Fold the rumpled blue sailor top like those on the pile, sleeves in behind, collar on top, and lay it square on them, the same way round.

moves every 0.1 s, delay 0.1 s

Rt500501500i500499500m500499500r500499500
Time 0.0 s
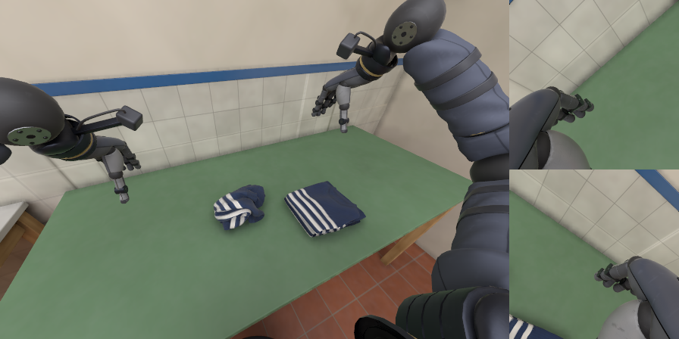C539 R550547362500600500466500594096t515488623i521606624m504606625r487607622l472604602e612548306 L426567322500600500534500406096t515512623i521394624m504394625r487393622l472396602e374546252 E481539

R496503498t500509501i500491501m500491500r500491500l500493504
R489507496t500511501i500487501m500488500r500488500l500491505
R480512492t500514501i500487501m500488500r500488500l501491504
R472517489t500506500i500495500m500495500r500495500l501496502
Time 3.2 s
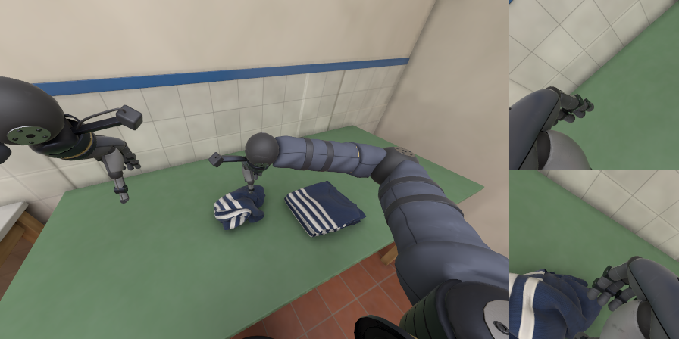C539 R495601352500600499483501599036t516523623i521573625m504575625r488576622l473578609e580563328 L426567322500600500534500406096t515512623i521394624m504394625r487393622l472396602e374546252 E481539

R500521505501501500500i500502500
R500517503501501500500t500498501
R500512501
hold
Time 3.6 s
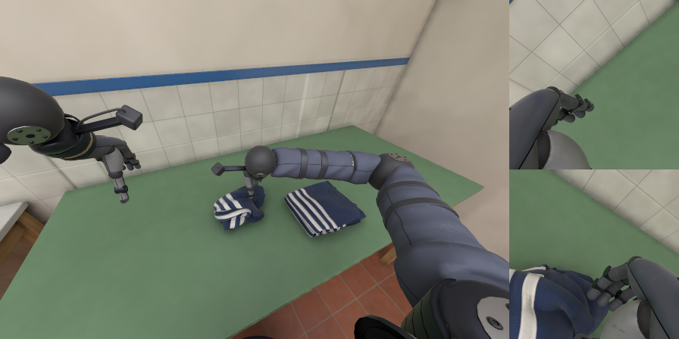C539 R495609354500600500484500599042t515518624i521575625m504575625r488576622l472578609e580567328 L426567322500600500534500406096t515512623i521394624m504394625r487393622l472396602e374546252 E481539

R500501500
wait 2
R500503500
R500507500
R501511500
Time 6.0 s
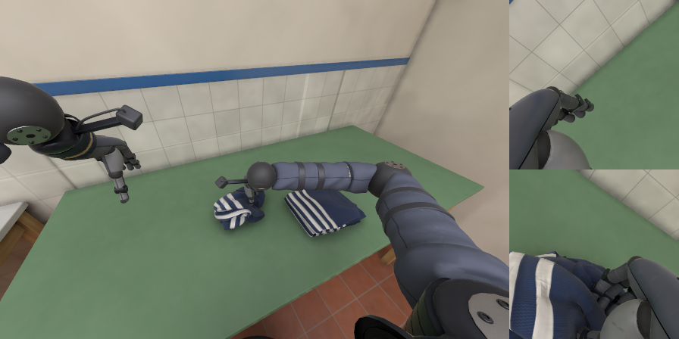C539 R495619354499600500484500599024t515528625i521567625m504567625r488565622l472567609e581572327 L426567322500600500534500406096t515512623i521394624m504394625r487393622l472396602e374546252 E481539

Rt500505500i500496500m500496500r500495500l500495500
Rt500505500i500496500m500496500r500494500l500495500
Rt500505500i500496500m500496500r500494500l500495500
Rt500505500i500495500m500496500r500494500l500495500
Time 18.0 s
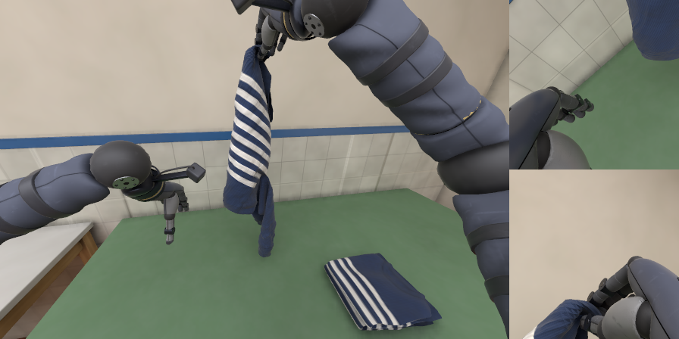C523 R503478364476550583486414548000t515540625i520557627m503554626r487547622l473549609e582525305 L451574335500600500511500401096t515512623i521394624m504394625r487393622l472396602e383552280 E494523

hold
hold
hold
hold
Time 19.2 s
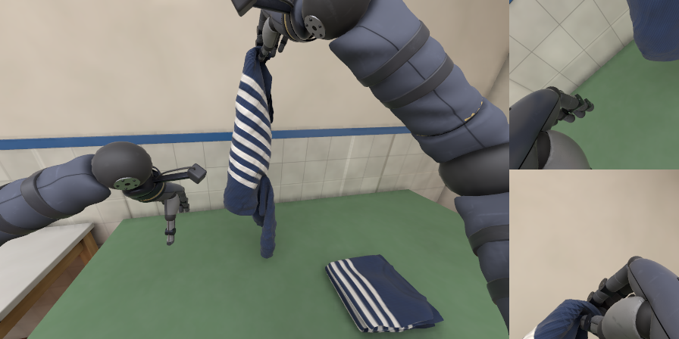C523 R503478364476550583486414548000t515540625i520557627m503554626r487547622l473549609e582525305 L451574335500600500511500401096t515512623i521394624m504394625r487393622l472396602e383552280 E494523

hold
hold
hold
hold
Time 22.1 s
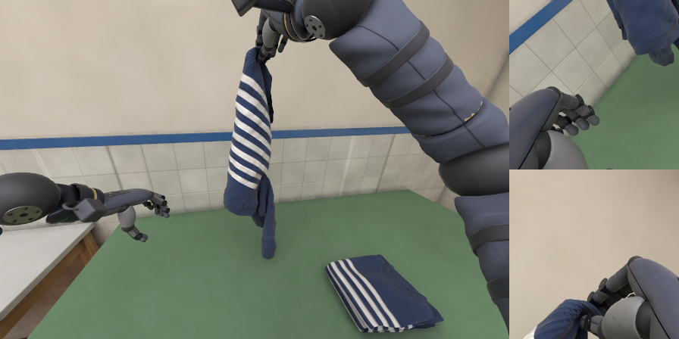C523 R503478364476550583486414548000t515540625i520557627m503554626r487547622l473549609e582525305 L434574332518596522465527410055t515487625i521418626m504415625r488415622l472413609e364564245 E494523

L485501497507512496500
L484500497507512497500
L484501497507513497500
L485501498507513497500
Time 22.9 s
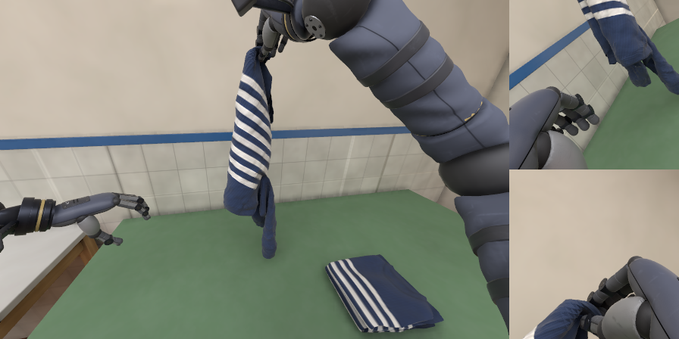C523 R503478364476550583486414548000t515540625i520557627m503554626r487547622l473549609e582525305 L422575330537587532440549436060t515491624i521416626m504415625r488415622l472413609e361565230 E494523

L485500498507512497500
L488501498505510498500
L492501499504508498500
L497500499
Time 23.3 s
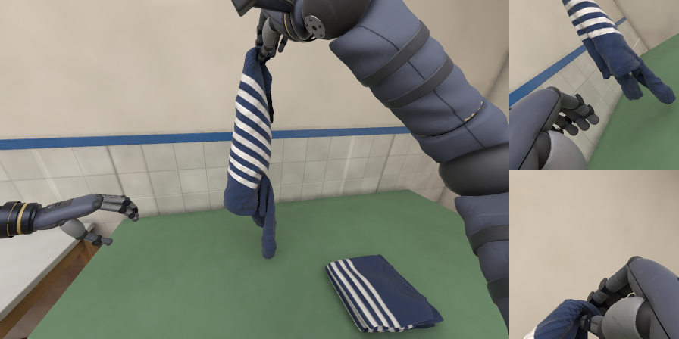C523 R503478364476550583486414548000t515540625i520557627m503554626r487547622l473549609e582525305 L416575329546583532433556452060t515491624i521416626m504415625r488415622l472413609e361566230 E494523

hold
hold
L500500500
hold
R501500498500501500500
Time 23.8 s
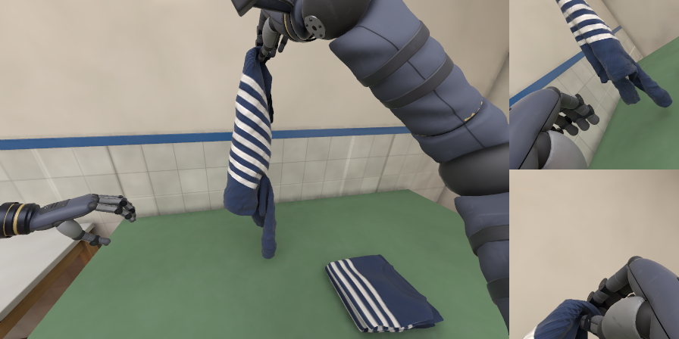C523 R503478364476550583486414548000t515540625i520557627m503554626r487547622l473549609e582525305 L416575329548582532433557454060t515491624i521416626m504415625r488415622l472413609e361566230 E494523

R502500496500503500500 L499500499500498501500
R504500493500506501500 L498499499499496502500
R505500489499509501500 L497499499499495502500
R505500488498510500500 L497499499498495501500
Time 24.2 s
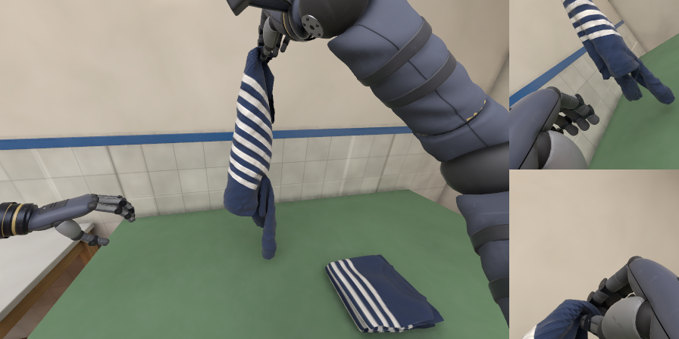C523 R505478361482551584491414550000t515540625i520557627m503554626r487547622l473549609e581523304 L415575329544583534434556450060t515491624i521416626m504415625r488415622l472413609e361566228 E494523

R505501488499510499500 L497499499498495501500
R506501489499510500500 L497500499498495502500
R507501489498511500500e492492498 L497500499498494502500
R507500489498511500500 L497499499499494502500
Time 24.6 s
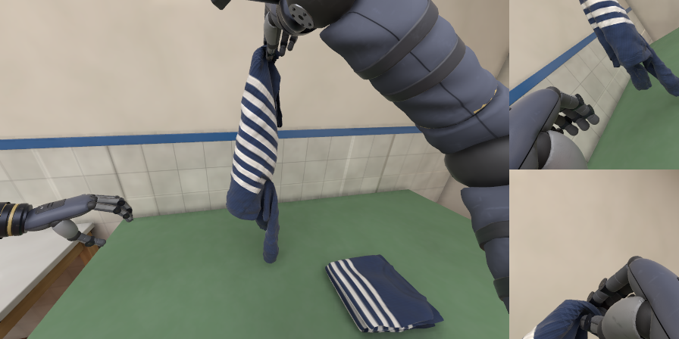C523 R508479357496553585499415553000t515540625i520557627m503554626r487547622l473549609e579519302 L413575329540585534437552443060t515491624i521416626m504415625r488415622l472413609e361565226 E494523

R505500489499510500500 L497499499499494502500
R505501489499510500500e497484489 L497500500498494502500
R506501489499510500500e498480484 L497499500498495502500
R507500489499511500500e497480484 L497499499498495502500
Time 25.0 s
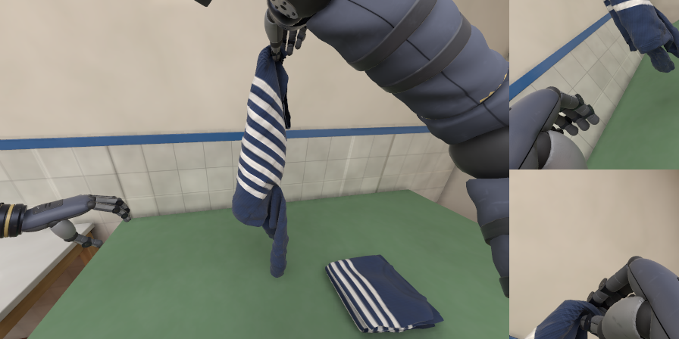C523 R511479352509554584507416554000t515540625i520557627m503554626r487547622l473549609e577512298 L411575329534587535441549436060t515491624i521416626m504415625r488415622l472413609e361564224 E494523

R506500489498511500500e496481484 L497499499498494502500
R505501489498510500500e495481484 L496500499499494502500
R506501489499510500500e495483484 L497500499499495502500
R506500489499510500500e494483484 L497500499498495502500
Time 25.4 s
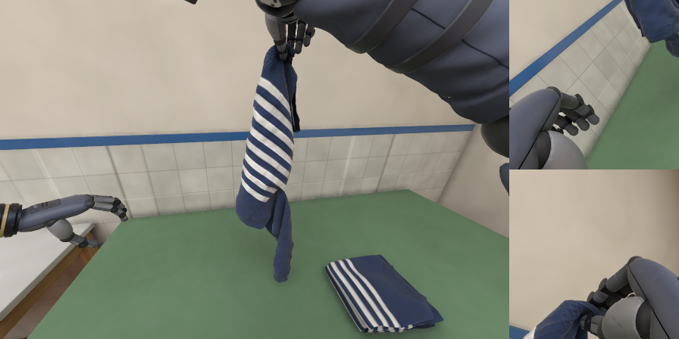C523 R514480348520556581514417554000t515540625i520557627m503554626r487547622l473549609e576506293 L410575329529589536444546431060t515491624i521416626m504415625r488415622l472413609e361563223 E494523

R506501490498510500500e493483483 L497499500498494502500
R506501491498509501500e494486485 L498499500499495502500
R504500493499507501500e495490489 L498500499499497501500
R502500495500504500500e496494493 L499500499499498501500
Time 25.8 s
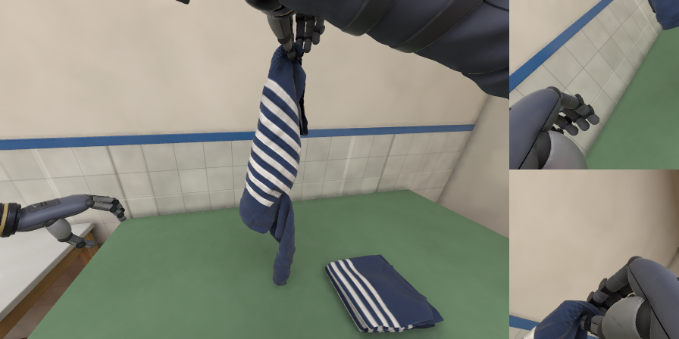C523 R517480343531557576523418553000t515540625i520557627m503554626r487547622l473549609e573499285 L408575329524590536449543425060t515491624i521416626m504415625r488415622l472413609e361563222 E494523

R501500498 L500500500
hold
hold
hold
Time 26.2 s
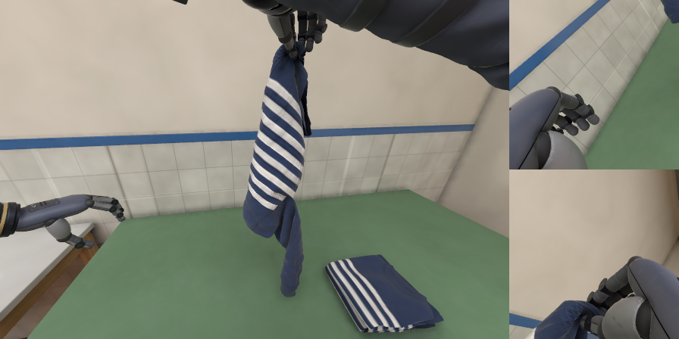C523 R517480343532557575523418552000t515540625i520557627m503554626r487547622l473549609e572498284 L408575329523591535449542425060t515491624i521416626m504415625r488415622l472413609e361562222 E494523

hold
hold
L500500500
hold
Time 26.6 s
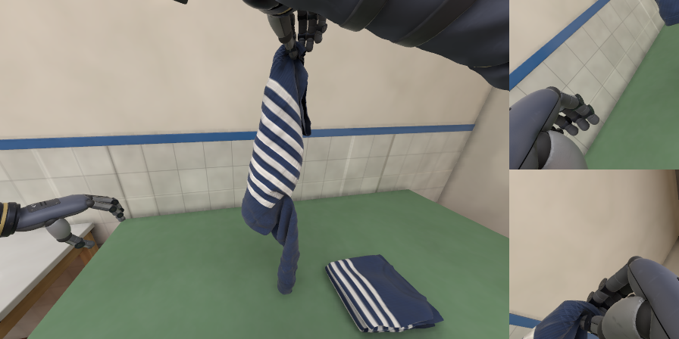C523 R517480343532557575523418552000t515540625i520557627m503554626r487547622l473549609e572498284 L408575329523591535449542425060t515491624i521416626m504415625r488415622l472413609e361562222 E494523

hold
hold
hold
hold
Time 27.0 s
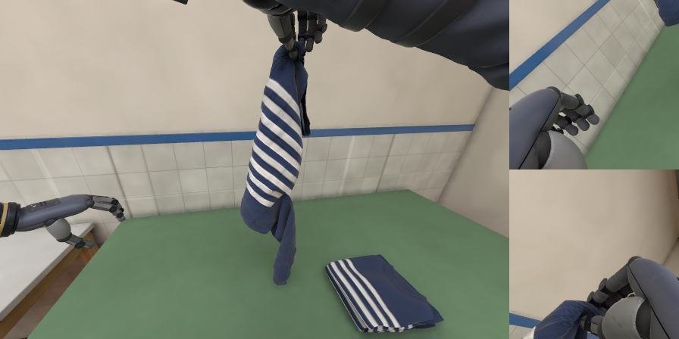C523 R517480343532557575523418552000t515540625i520557627m503554626r487547622l473549609e572498285 L408575329523591535449542425060t515491624i521416626m504415625r488415622l472413609e361563222 E494523

hold
hold
hold
hold
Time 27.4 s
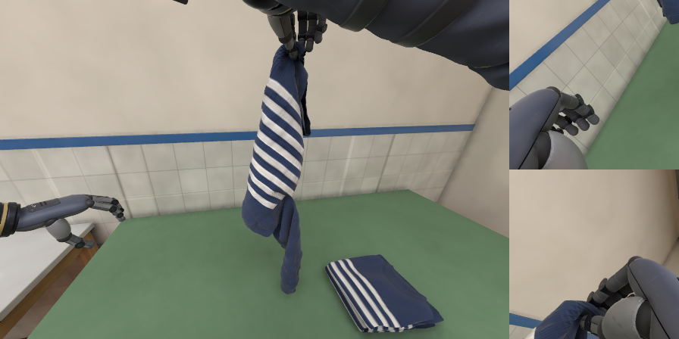C523 R517480343532557575523418552000t515540625i520557627m503554626r487547622l473549609e572498285 L408575329523591535449542425060t515491624i521416626m504415625r488415622l472413609e361563222 E494523

hold
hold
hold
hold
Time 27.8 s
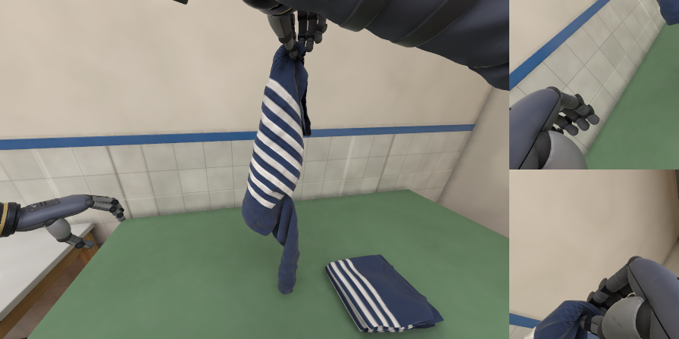C523 R517480343532557575523418552000t515540625i520557627m503554626r487547622l473549609e572498285 L408575329523591535449542425060t515491624i521416626m504415625r488415622l472413609e361563222 E494523

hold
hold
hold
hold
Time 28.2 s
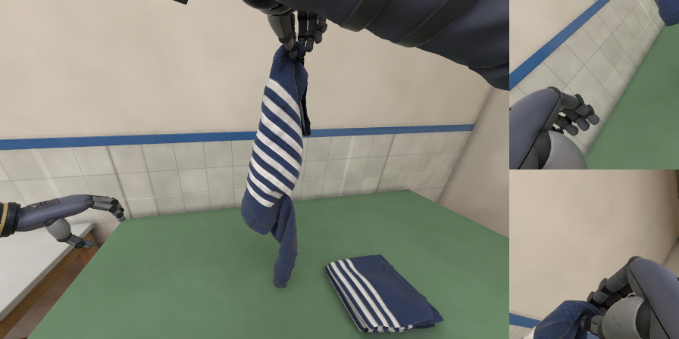C523 R517480343532557575523418552000t515540625i520557627m503554626r487547622l473549609e572498285 L408575329523591535449542425060t515491624i521416626m504415625r488415622l472413609e361563222 E494523

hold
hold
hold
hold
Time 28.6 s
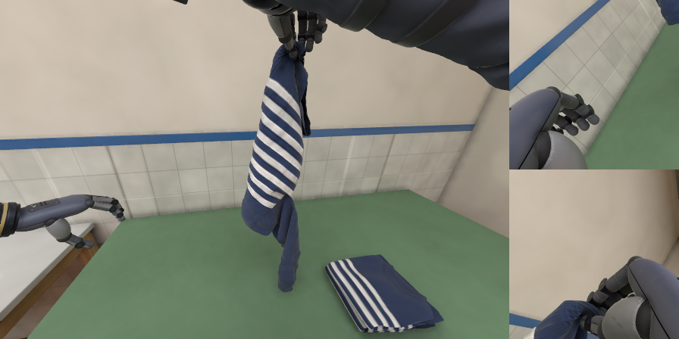C523 R517480343532557575523418552000t515540625i520557627m503554626r487547622l473549609e572498285 L408575329523591535449542425060t515491624i521416626m504415625r488415622l472413609e361563222 E494523

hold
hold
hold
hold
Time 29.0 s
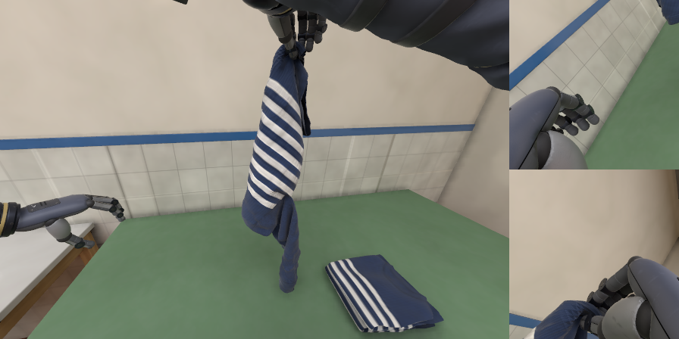C523 R517480343532557575523418552000t515540625i520557627m503554626r487547622l473549609e572498285 L408575329523591535449542425060t515491624i521416626m504415625r488415622l472413609e361563222 E494523

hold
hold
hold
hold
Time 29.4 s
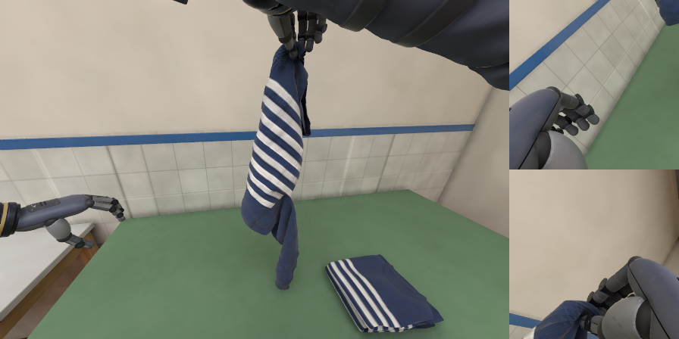C523 R517480343532557575523418552000t515540625i520557627m503554626r487547622l473549609e572498285 L408575329523591535449542425060t515491624i521416626m504415625r488415622l472413609e361563222 E494523

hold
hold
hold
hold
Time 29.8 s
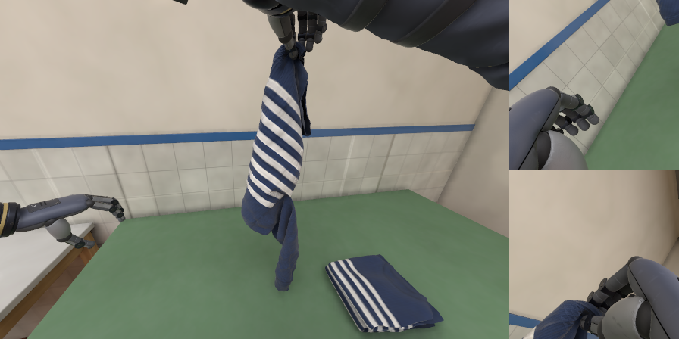C523 R517480343532557575523418552000t515540625i520557627m503554626r487547622l473549609e572498285 L408575329523591535449542425060t515491624i521416626m504415625r488415622l472413609e361563222 E494523

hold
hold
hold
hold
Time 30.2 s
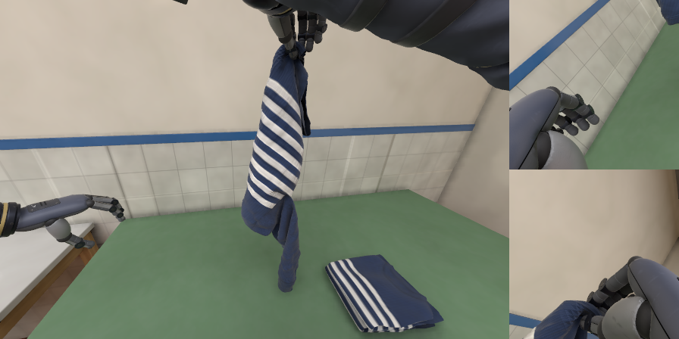C523 R517480343532557575523418552000t515540625i520557627m503554626r487547622l473549609e572498285 L408575329523591535449542425060t515491624i521416626m504415625r488415622l472413609e361563222 E494523

R497506502499500500500e498498498 L500500500500499500500
R494513505498500501500e496496495 L499500500499498500500
R491521507497500501500e494494494 L498500500498496500500
R488527508497500502500e492496498 L498499500498495501500
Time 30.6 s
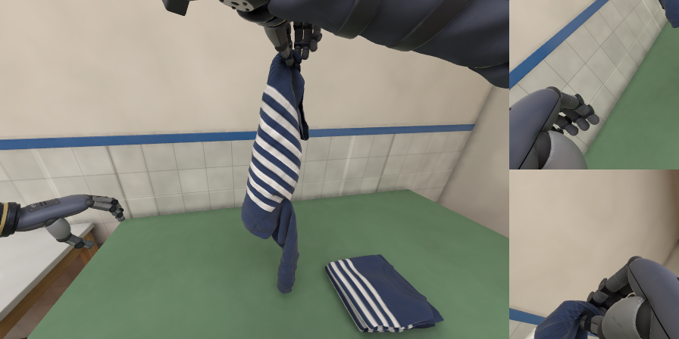C523 R515486345532560574524420555000t515540625i520557627m503554626r487547622l473549609e571496283 L408575329522591535452541423060t515491624i521416626m504415625r488415622l472413609e361562222 E494523

R487529509496500502500e490497499 L498499499498495501500
R487530510496500502500e489500502 L498500499498495501500
R487529510496500502500e489501505 L498500500498495501500
R487530510496500502500e488500503 L498499500498495501500
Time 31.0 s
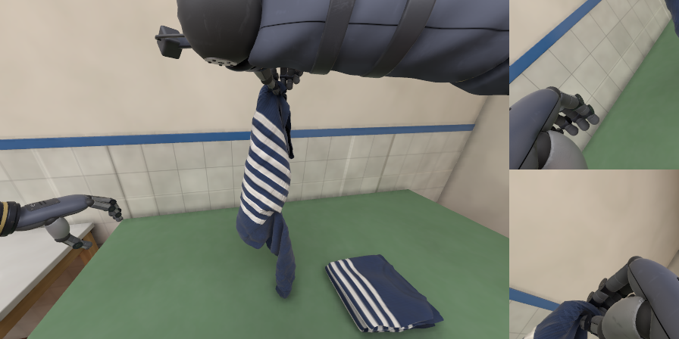C523 R509499349530565570526424559000t515540625i520557627m503554626r487547622l473549609e567496284 L407575329518593533457538418060t515491624i521416626m504415625r488415622l472413609e361562222 E494523

R487530510496500502500e487502505 L499499500498495501500
R487530509496500501500 L499499500497495501500
R487529510496500502500 L498500500497495501500
R487529510496500502500 L498500500498496501500
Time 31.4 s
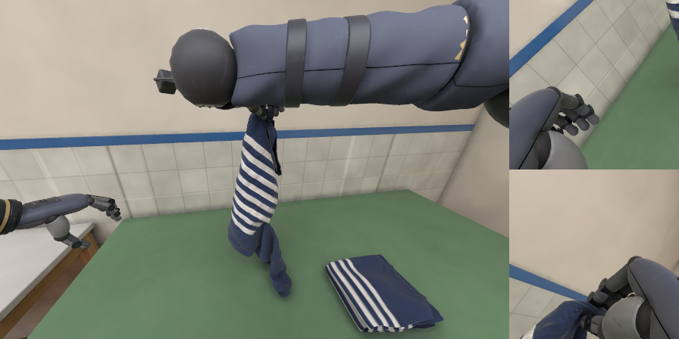C523 R503512353529569566528428563000t515540625i520557627m503554626r487547622l473549609e561498288 L406575329514594531464534413060t515491624i521416626m504415625r488415622l472413609e361563223 E494523

R487530510496500502500 L498500500498496501500
R487530509496500502500 L498500500498495501500
R488529510496500502500 L498500500498495501500
R488529510496500502500 L499499499498495501500
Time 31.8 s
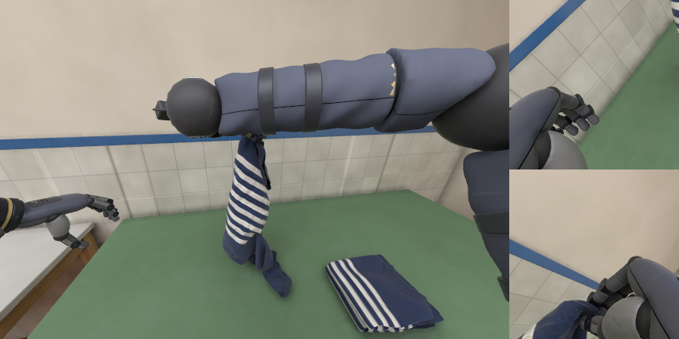C523 R497526357527574562530433568000t515540625i520557627m503554626r487547622l473549609e556503293 L405575329511595529469531410060t515491624i521416626m504415625r488415622l472413609e361563224 E494523

R487529510496500502500 L499499499497495501500
R487530510497500502500 L498500500497495501500
R487529510497500502500 L498500501498495501500
R487529510496499501500 L499500501498495501500
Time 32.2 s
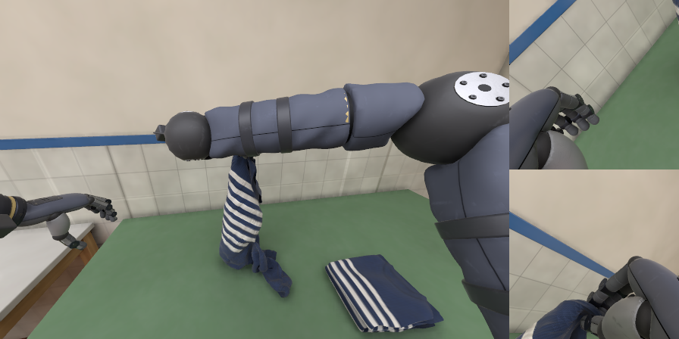C523 R491539362525578557532437571000t515540625i520557627m503554626r487547622l473549609e550509299 L404575328507596526476527407060t515491624i521416626m504415625r488415622l472413609e361563226 E494523

R487529510495498501500 L500500501498495501500
R487530510496498502500 L500501502499495500500
R487529511496498502500 L500501503499495500500
R486529511495497502500 L500501502498495500500
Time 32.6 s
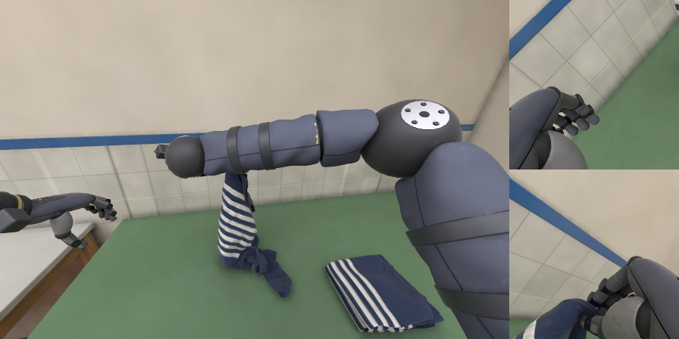C523 R485552366522582553531443576000t515540625i520557627m503554626r487547622l473549609e545515303 L403575329505597524483525405060t515491624i521416626m504415625r488415622l472413609e361564229 E494523

R486529510495497502500 L500501502499495500500
R487529510496497502500 L500501503499495501500
R487529510496497502500e492522512 L501501503499495501500
R487529511496497502500e493529515 L501501503499495500500
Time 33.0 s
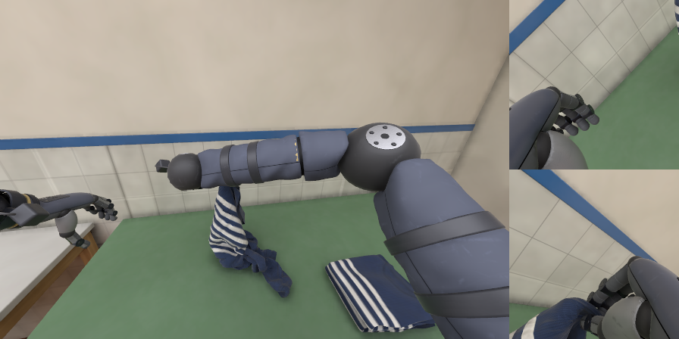C523 R479566371518586548529449581000t515540625i520557627m503553626r487547622l473549609e541524308 L403576330503597523490523403060t515491624i521416626m504415625r488415622l472413609e362564232 E494523

R487530511496497502500e494535516 L500501503498495500500
R486530511496497502500e494538515 L500501502498494500500e501498507
R486529511496497501500i499478490e493540513 L500501502499494500500
R487529510496497502500e492537510 L501501502499495500500
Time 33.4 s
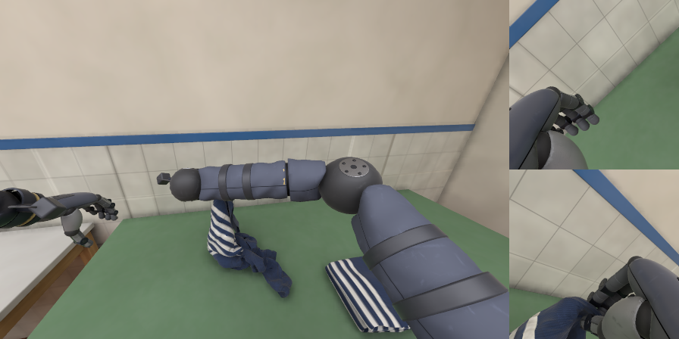C523 R473579375514589542526455586000t515540625i521556627m503553626r487547622l473549609e538540314 L403576331501598521499521402060t515491624i521416626m504415625r488415622l472413609e362564234 E494523

R487529510496498502500e491538507 L501501503499495500500
R487529511495497502500e490531504 L500501503499495500500
R487530511495497502500e488523501 L500501503498495501500
R487528510496497502500e488517499 L500501502498495501500
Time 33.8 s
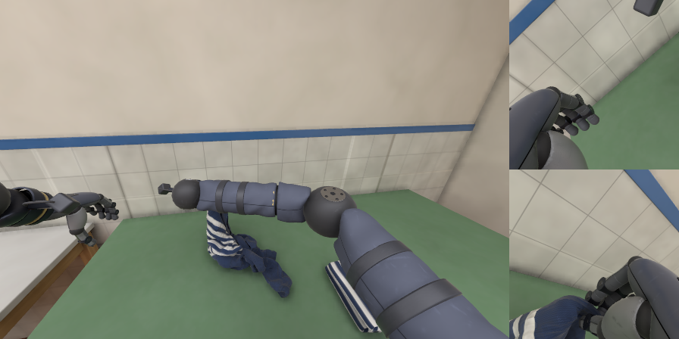C523 R467592380510593536524463590000t516540625i523556627m503554626r487547622l473549609e534553316 L403577333499598519506519402060t515491624i521416626m504415625r488415622l472413609e362565238 E494523

R489523508497498501500e488514498 L500501502499496500500
R493516506498499501500 L500501501499497500500
R496508502
hold
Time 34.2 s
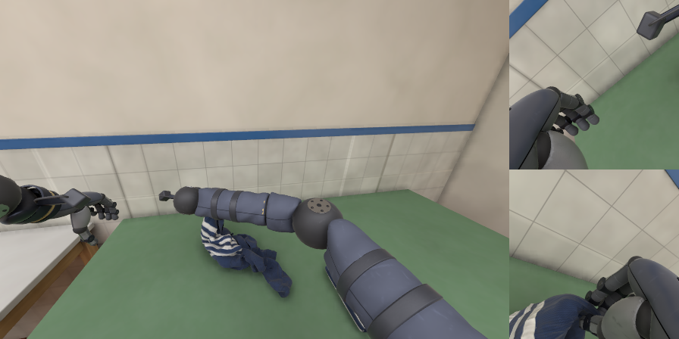C523 R463600382508594533523466591000t516540625i523556627m503553626r487547622l473549609e530558315 L403577333498599517511517402060t515491624i521416626m504415625r488415622l472413609e363565240 E494523

hold
R500499500
hold
hold
E503509
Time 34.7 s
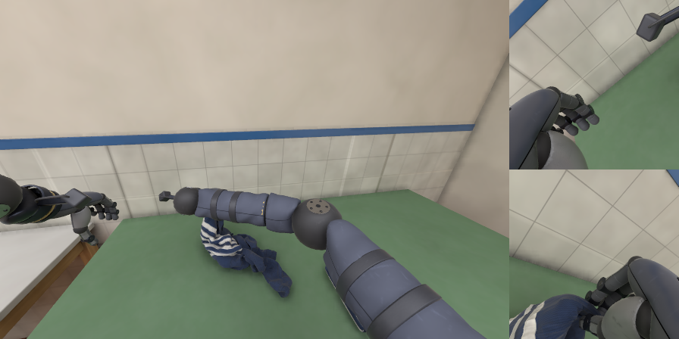C523 R463600382508594533523466591000t516540625i523556627m503553626r487547622l473549609e530558315 L403577333498599517511517402060t515491624i521416626m504415625r488415622l472413609e363565240 E494523

E508531
E515560
E520580
E520579
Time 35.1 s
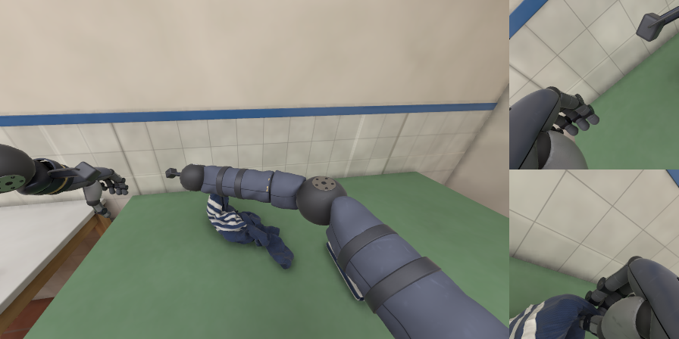C534 R471595385510594532527466590000t516540625i523556627m503553626r487547622l473549609e534553314 L409572339499599517506517402060t515491624i521416626m504415625r488415622l472413609e364560248 E497534

E514557
hold
hold
hold
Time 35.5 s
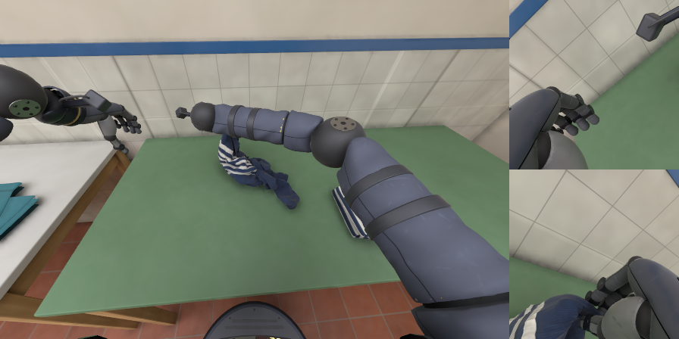C546 R479590388511594532532466589000t516540625i523556627m503553626r487547622l473549609e538548314 L414568345500599517501517401060t515491624i521416626m504415625r488415622l472413609e365556256 E500546

hold
hold
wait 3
R497503499500497500500 L498499499
R492506498500494500500 L495499498500499500500
